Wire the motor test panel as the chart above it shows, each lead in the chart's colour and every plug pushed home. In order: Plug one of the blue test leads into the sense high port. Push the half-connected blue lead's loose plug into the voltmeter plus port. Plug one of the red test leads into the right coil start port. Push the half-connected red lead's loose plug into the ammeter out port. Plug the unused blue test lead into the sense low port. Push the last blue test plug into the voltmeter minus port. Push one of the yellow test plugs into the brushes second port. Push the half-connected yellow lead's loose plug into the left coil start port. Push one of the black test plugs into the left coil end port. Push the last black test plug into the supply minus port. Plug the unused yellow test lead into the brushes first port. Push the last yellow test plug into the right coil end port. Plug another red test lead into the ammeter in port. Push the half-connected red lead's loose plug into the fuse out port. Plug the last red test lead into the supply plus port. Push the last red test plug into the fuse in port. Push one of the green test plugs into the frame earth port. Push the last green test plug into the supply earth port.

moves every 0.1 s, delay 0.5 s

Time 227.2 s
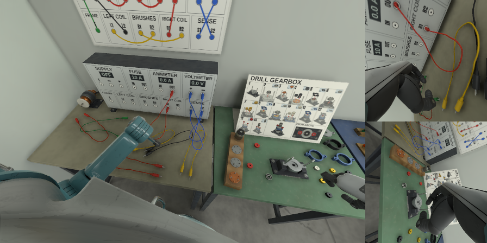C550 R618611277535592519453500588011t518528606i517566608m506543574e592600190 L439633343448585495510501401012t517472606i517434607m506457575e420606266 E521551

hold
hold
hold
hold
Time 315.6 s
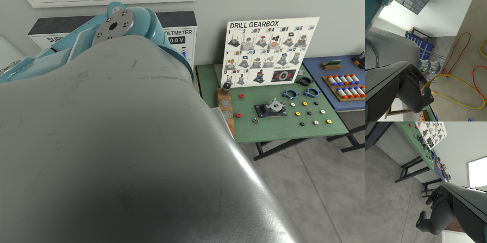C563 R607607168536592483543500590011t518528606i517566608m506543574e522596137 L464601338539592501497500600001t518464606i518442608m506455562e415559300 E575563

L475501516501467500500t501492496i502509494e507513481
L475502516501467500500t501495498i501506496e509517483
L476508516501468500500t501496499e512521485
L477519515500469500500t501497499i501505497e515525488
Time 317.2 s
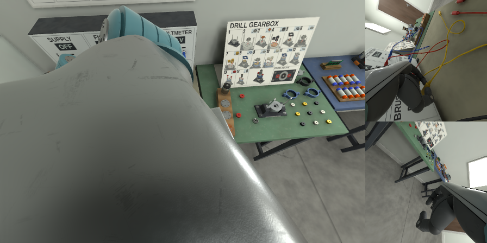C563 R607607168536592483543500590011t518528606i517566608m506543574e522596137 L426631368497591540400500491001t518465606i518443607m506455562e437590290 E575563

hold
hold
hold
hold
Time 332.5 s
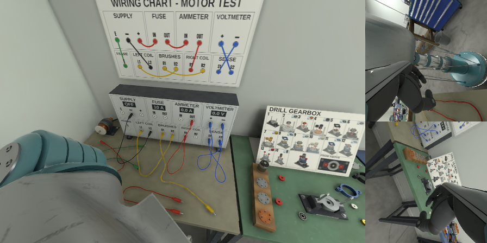C540 R626615222540592503494500600011t518528606i517566608m506543574e567603153 L447625296544589515468500595011t517471607i517434608m506457574e400580247 E546540

L557511505500523498500e536511581
L553510506499522498500e548515566
L553510506499522498500e561524546
L556510506499522498500e572526533
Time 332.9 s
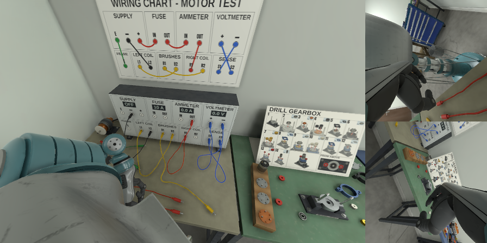C540 R626615222540592503494500600011t518528606i517566608m506543574e567603153 L473630297549587498505500600011t517471607i517434608m506457574e401586280 E546540

L558511505499523498500e574516532
L558513505499523498500e574503533
L550516504500520499500e565495527
L538519501500515499500e551493517
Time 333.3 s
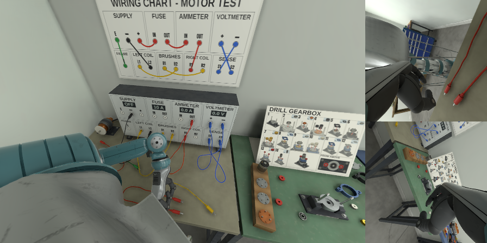C540 R626615222540592503494500600011t518528606i517566608m506543574e567603153 L496634299547586481538500593011t517471607i517434608m506457574e420593308 E546540

L524520498500508499500e532496507
L512518497e515500500
L504512498
L501505499
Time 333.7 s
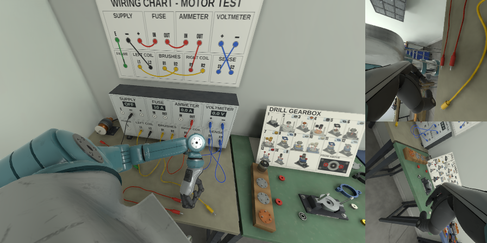C540 R626615222540592502494500600011t518528606i517566608m506543574e567603153 L519640300539585465565501576011t517471607i517434608m506457574e451597320 E546540

hold
hold
hold
hold
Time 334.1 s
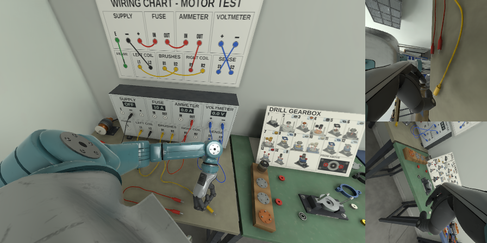C540 R626615222540592503494500600011t518528606i517566608m506543574e567603153 L526647300537585462571501571011t517471607i517434608m506457574e460596322 E546540

hold
L502507498500501500500
L503514495500502500500
L504516495
L503515496
L502512498
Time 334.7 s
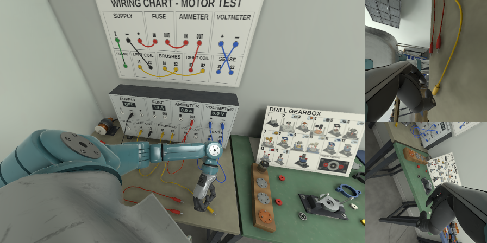C540 R626615222540592503494500600011t518528606i517566608m506543574e567603153 L526647300538585462571500571011t517471607i517434608m506457574e460596322 E546540

L501508499
L501505499
L500504499
L500503500
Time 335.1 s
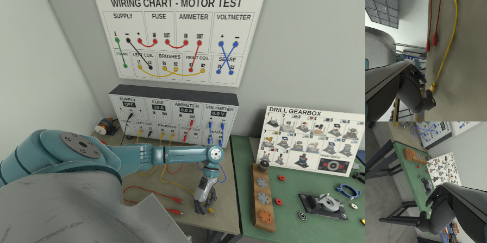C540 R626615222539592503494500600011t518528606i517566608m506543574e567603153 L527653298537585462572500569011t517471607i517434608m506457574e463598320 E546540

hold
hold
Lt501495500i501504501
hold
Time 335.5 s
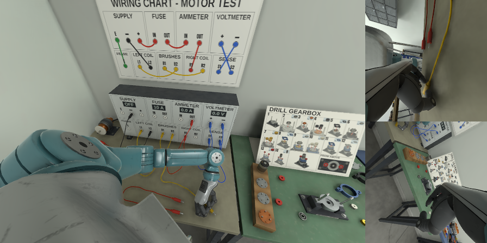C540 R626615222540592503494500600011t518528606i517566608m506543574e567603153 L528656297537585462572500570011t517471606i517434607m506457574e464598319 E546540

hold
Li500504500
Li500504500
Lt500499501i500504501
Lt500498501i500504501
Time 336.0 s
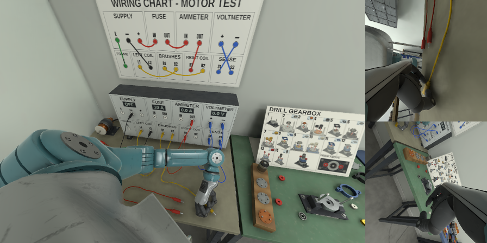C540 R626615222540592503494500600011t518528606i517566608m506543574e567603153 L528656297537585462572500569006t517468606i518437607m506457574e464598319 E546540

Lt500501500i500501500
Lt501497498i501504498m500499498
Lt501493496i501507496m500500497
L500500501t502491496i502508496m500500497
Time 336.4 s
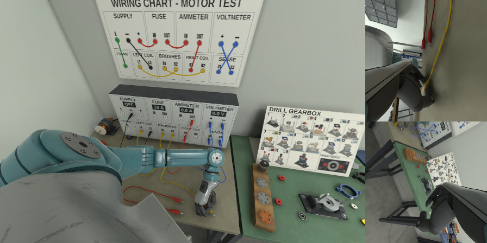C540 R626615222540592503494500600011t518528606i517566608m506543574e567603153 L528656297537585462572500569002t517466606i518440607m506457574e464598319 E546540

L500496501i502509496m500500497
L499488501t501491496m500500497
L498477502t500494497i500506498m500500497
L496465507500497500500t500496498i500503499m500500497
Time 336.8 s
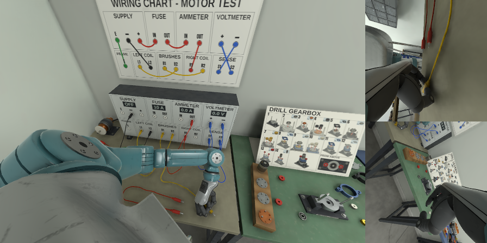C540 R626615222540592503494500600011t518528606i517566608m506543574e567603153 L528656297537585462572500570001t517465605i518441606m506456572e464598319 E546540

L495455513500491500500m500500497
L494452519500483500500t500495498i501505498m500500497
L494454522500475500500t501494497i501506497m500500497
L493464522500470501500t501493496i501507496m500499498
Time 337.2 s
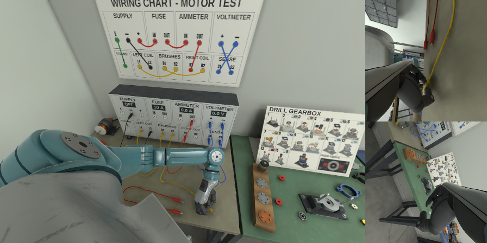C540 R626615222540592503494500600011t518528606i517566608m506543574e567603153 L527651298537585462572500570001t518465606i519441607m506457569e462597320 E546540

L493478519499467501500t501492496i501508496m500499498
L493490516499467500500t500491495i501509495m500499499
L493496514500467500500
L492499513500467500500t501489495i502510495
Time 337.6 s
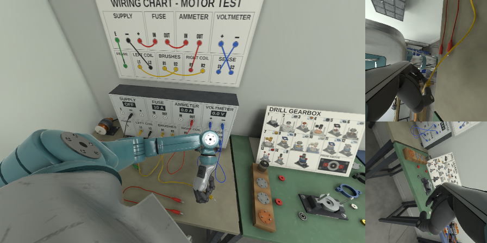C540 R626615222540592503494500600011t518528606i517566608m506543574e567603153 L525632305545585472554499584001t518465606i519441608m506457565e452592326 E546540

L492500513500467500500t500493497i501507497
L492500513500467500500t500496498i501505498
L492500513500467500500
L492500513499467500500
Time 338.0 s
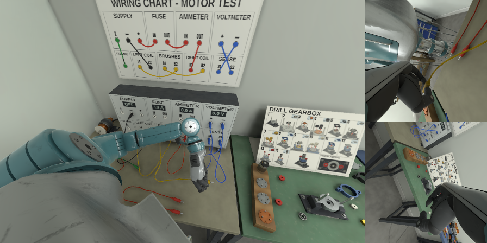C540 R626615222539592503494500600011t518528606i517566608m506543574e567603153 L523625314551586496508500600002t518465606i518441607m506455563e435588324 E546540

L492500513499467500500e478497483
L492501514500467500500e483504479
L493502516500468501500t501495497e489512476
L495505523499470500500t501495498
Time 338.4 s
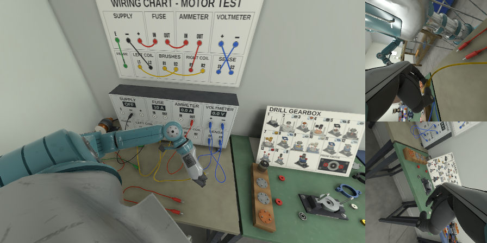C540 R626615222539592503494500600011t518528606i517566608m506543574e567603153 L519625320547586521460500592002t518465606i518442608m506455563e421584319 E546540

L498511534499474500500
L502516546500478501500t500495498
L504520555500481501500t500494497i501506497
L505521557500483500500t500493497
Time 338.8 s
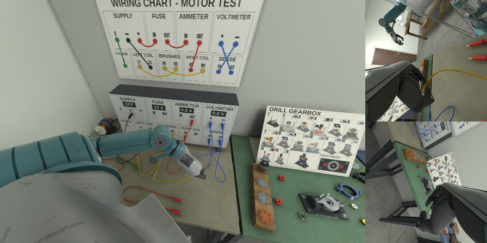C540 R626615222540592503494500600011t518528606i517566608m506543574e567603153 L515626327532586539422500563002t518465606i518442608m506455563e413585311 E546540

L506519555500486500500t501492496i502508496
L506514548501490500500t501491496i502509495
L506508540501494500500t501490495i502510494e522505512
L505505530t501489495e517502511
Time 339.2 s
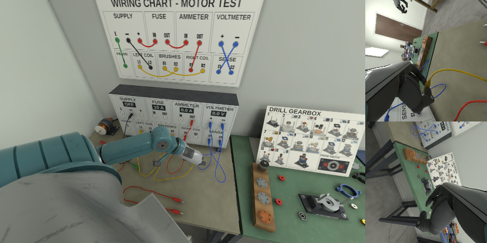C540 R626615222540592503494500600011t518528606i517566608m506543574e567603153 L514632346516587547406500533002t518465606i518442608m506455563e418592308 E546540

L504502520e512499509
L502500512t501491496i500509495
Lt501495498i500506497
Lt500496498i500505497
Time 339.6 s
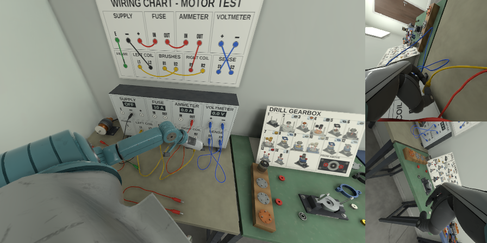C540 R626615222540592503494500600011t518528606i517566608m506543574e567603153 L516638366509587549402500518002t518465606i519442608m506455563e428595312 E546540

hold
L500500500
hold
hold
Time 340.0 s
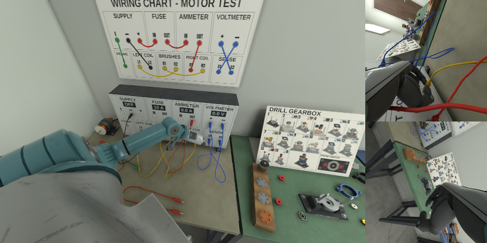C540 R626615222540592503494500600011t518528606i517566608m506543574e567603153 L517639372509587549402500518002t518465607i518442608m506455563e432595315 E546540

hold
hold
hold
L501500499
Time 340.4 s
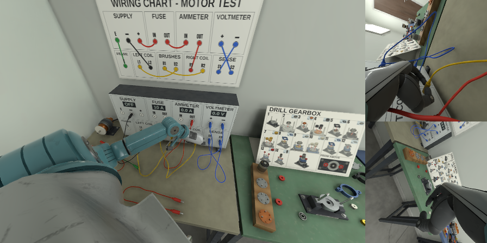C540 R626615222540592503494500600011t518528606i517566608m506543574e567603153 L517639372509587549402500518002t518465607i518442608m506455563e432595315 E546540

hold
hold
hold
hold
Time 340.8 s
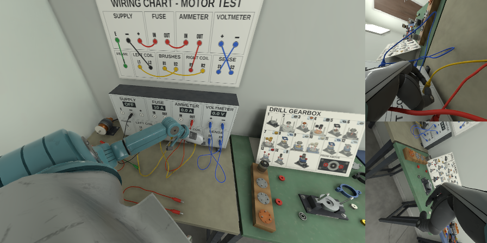C540 R626615222540592503494500600011t518528606i517566608m506543574e567603153 L517639372509587549402500518002t518465607i518442608m506455563e432595315 E546540

hold
hold
hold
hold
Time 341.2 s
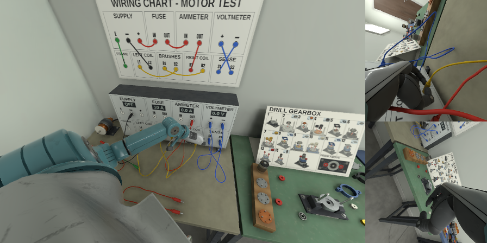C540 R626615222540592503494500600011t518528606i517566608m506543574e567603153 L518639372509587549402500518002t518465607i518442608m506455563e432595315 E546540

hold
hold
L499500501
L499501502
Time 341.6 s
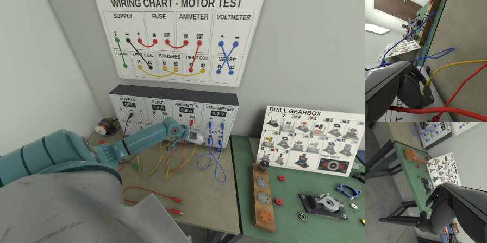C540 R626615222540592503494500600011t518528606i517566608m506543574e567603153 L518639372509587549402500518002t518465607i518442608m506455563e432595315 E546540

L499501504500501500500
L499501504
L499500504
L500500505
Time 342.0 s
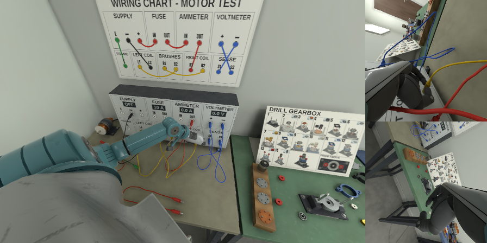C540 R626615222540592503494500600011t518528606i517566608m506543574e567603153 L518639372509587549402500518002t518465607i518442608m506455563e432595315 E546540

L501500506
L501500506
L501499505
L501499504
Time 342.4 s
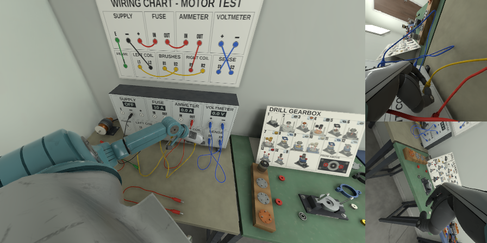C540 R626615222540592503494500600011t518528606i517566608m506543574e567603153 L517639374509587549402500519002t518465607i518442608m506455563e432594316 E546540

Lt500494497i501505497
L500500503t500493497i501506497
Lt500492496i501507496
Lt501491495i502509495
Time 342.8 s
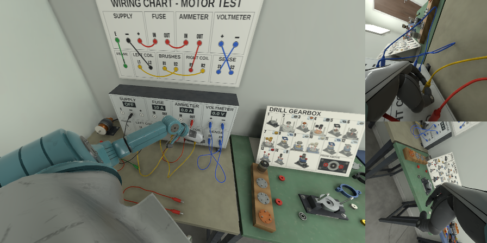C540 R626615222540592503494500600011t518528606i517566608m506543574e567603153 L517639376509587549402500519002t518465606i518442608m506455563e433594317 E546540

L500499503t501487493i503512493
L500499505499502500500t502479487i504519487m500500501
L501499506499503500500t502475483i502522483
L502499507500503500500t502474482i500521484
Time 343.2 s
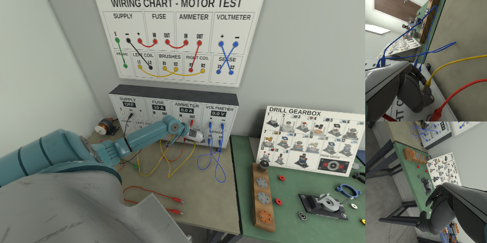C540 R626615222540592503494500600011t518528606i517566608m506543574e567603153 L518639376510587549402500519002t518465606i518442607m506455563e433594317 E546540

L502498510501503500500i503522483m500500499
L501498510500503500500i505523482
L500497511500502500500
L500497513501502500500
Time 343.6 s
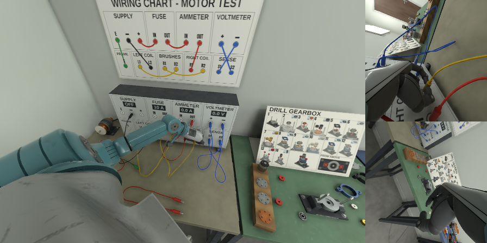C540 R626615222540592503494500600011t518528606i517566608m506543574e567603153 L518639377511587548402500521001t519465606i521443607m506455564e434593318 E546540

L501496515501503500500
L501496516501503499500
L501496517501502499500
hold
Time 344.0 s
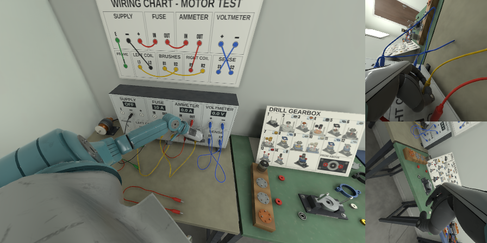C540 R626615222540592503494500600011t518528606i517566608m506543574e567603154 L518640379512587547403500525000t520464606i519443608m506455563e435593320 E546540

hold
L500502502500500500500t498477485i505523483
hold
hold
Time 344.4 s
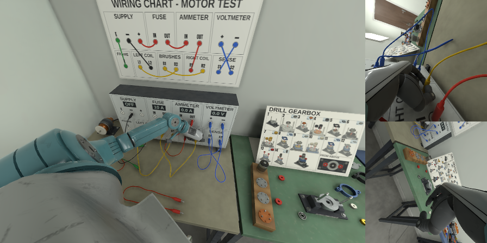C540 R626615222540592503494500600011t518528606i517566608m506543574e567603154 L519640380515587547405500530000t523462604i518442607m506455563e436592322 E546540

L501501504
hold
hold
L500501501
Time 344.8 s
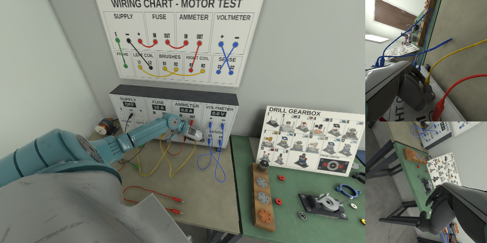C540 R626615222540592503494500600011t518528606i517566608m506543574e567603154 L518640379515587548405500531000t522462604i519442607m506455563e435592321 E546540

hold
hold
hold
L500500500
hold
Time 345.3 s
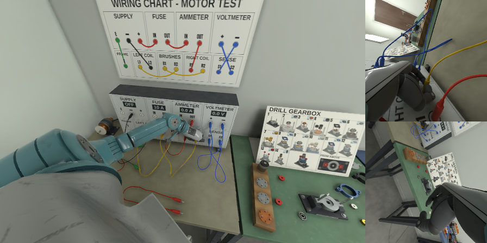C540 R626615222540592503494500600011t518528606i517566608m506543574e567603154 L518640379515587547405500531000t522462604i519442607m506455563e435592321 E546540

hold
hold
Lt500481488i504519487
L501500502t500492496i502508496
L502500503t500501500i500501500
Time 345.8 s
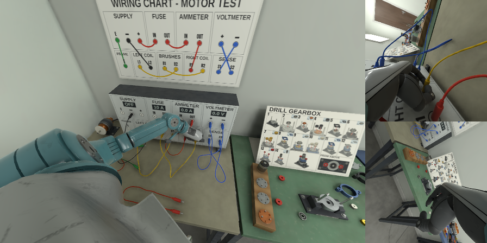C540 R626615222540592503494500600011t518528606i517566608m506543574e567603153 L518640379515587547405500530000t522462605i519442608m506455563e435592321 E546540

L502501504i500499500
L501501503t499502500i499499500
Lt499502500i499498499
Lt499504501i499496499
hold
Lt500502500i500498500
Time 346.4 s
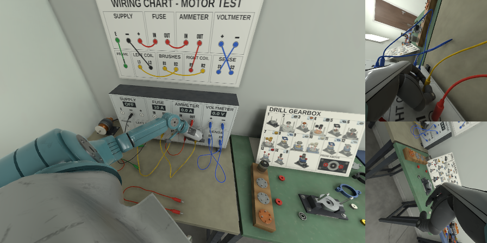C540 R626615222540592503494500600011t518528606i517566608m506543574e567603154 L518640379515587547405500531001t523464605i519441608m506455563e435592321 E546540

Lt498500500m500501505
Lt497500500m500501506
Lt497501501m500500506
Lm500500506
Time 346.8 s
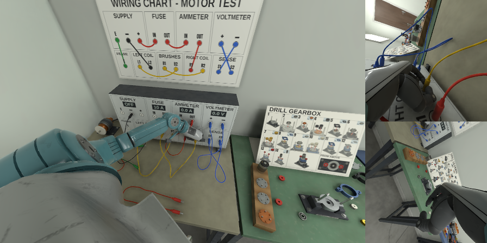C540 R626615222540592503494500600011t518528606i517566608m506543574e567603153 L518640380515587547405500530006t522468605i518438607m506455563e435592321 E546540

Lm500500505
Lt499500500
L499500497499498500500m500500502
L499500493499495500500
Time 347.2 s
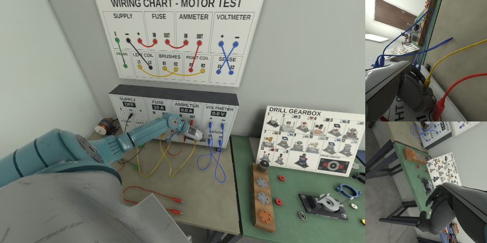C540 R626615222540592503494500600011t518528606i517566608m506543574e567603153 L518640380515587547405500530007t519469606i518437607m506456568e435592321 E546540

L498499488500493500500
L498499484500491501500
L498499486500493501500
L499499492500496500500
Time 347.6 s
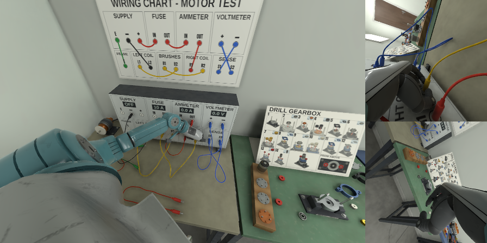C540 R626615222540592503494500600011t518528606i517566608m506543574e567603153 L518640380515587547405500530008t518470606i518437608m506456573e435592321 E546540

L500499497
L500500499499499500500
hold
L500500500500500500500
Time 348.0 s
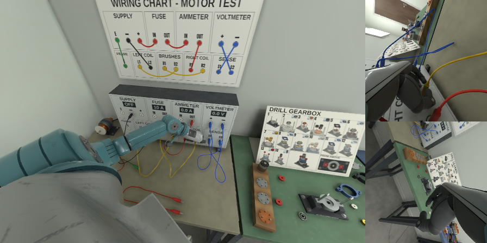C540 R626615222540592503494500600011t518528606i517566608m506543574e567603153 L517640374509587548402500519008t518469606i518437608m506457574e432594317 E546540

hold
hold
Lt500498500i500502500
Lt500495500i500505500
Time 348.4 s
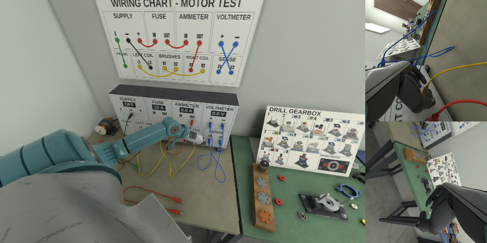C540 R626615222540592503494500600011t518528606i517566608m506543574e567603153 L517639373508587548401500517008t518469606i518437608m506457574e431594316 E546540

L500501500
Li501505500
Li501505500
Lt500499500i501505500
Lt500498500i500505500
Lt500497500i499500500
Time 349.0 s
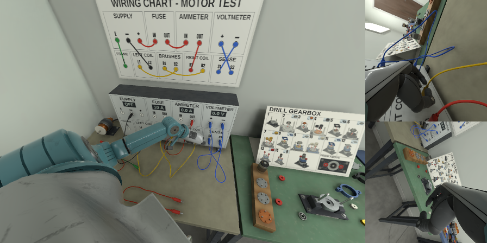C540 R626615222540592503494500600011t518528606i517566608m506543574e567603153 L517639373508587548401500517002t518466606i518440608m506457574e431594316 E546540

Lt501493496i502507495m500500499
Lt502484489i504516488m500500497
Lt503478484i505522483
Lt502482488i503519487m500500497
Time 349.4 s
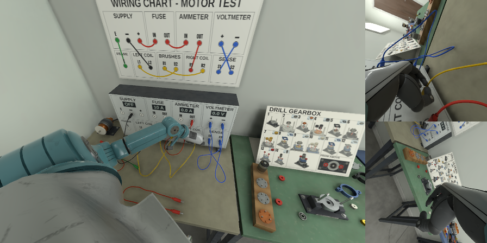C540 R626615222540592503494500600011t518528606i517566608m506543574e567603153 L517639373508587548401500517000t518464607i519446608m506457574e431594316 E546540

Lt502486492i503514491m500500497
Lt501489494i502511493m500500497
Li502512493m500500497
Lm500500497
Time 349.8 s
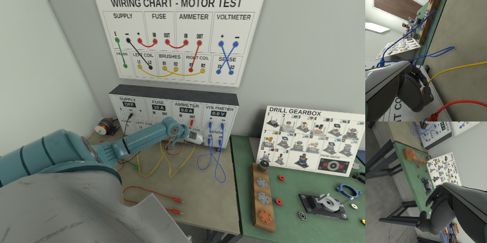C540 R626615222540592503494500600011t518528606i517566608m506543574e567603153 L517640373508587548401500517000t518462605i519447607m506456572e431594316 E546540

hold
Lm500500497
hold
L500499501
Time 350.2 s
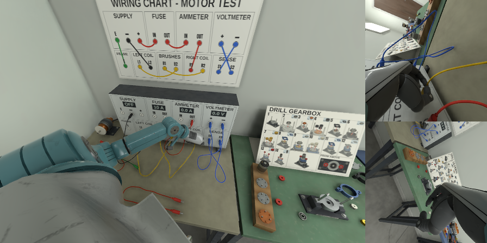C540 R626615222540592503494500600011t518528606i517566608m506543574e567603153 L517640373508587548401500517000t518462606i520447608m506456568e431594316 E546540

L501499502m500499498
L501498504500501500500t501487493i502513492
L501498506500502500500t502484491i503516490m500499499
L501499509501503500500t502482488i503518487
L501498511501503499500t503480487i505520485
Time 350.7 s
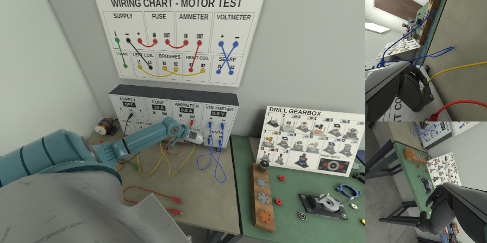C540 R626615222540592503494500600011t518528606i517566608m506543574e567603153 L517639373508587548401500517000t518462606i520447608m507456564e431594316 E546540

L500498513501503499500t502478485i505521483
L500498514501502500500t502476483i505523480
L501498514501502500500
L501497514501503500500t502476484i505523481
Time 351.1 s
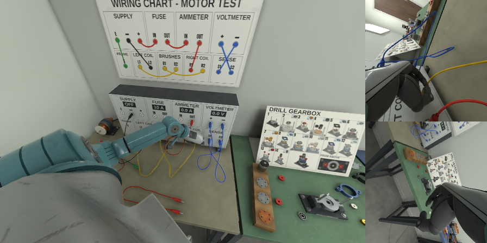C540 R626615222540592503494500600011t518528606i517566608m506543574e567603154 L518640374509588547402500520000t519462605i519447608m507455563e432594317 E546540

L501497517501503500500i505523482
L501497519502502499500
L502497521502502499500
L502496523502502499500
